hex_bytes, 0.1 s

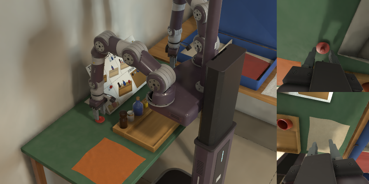R 191 1313 1903, 1 100 0, 27 0 96, 41. L -220 1447 1616, 1 100 -1, 55 0 83, 45. Base. Camera 2293, 0 62 78, 100 1 0

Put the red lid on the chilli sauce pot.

8057F97FC8008008009198017F485B8007F1801F1D800800800
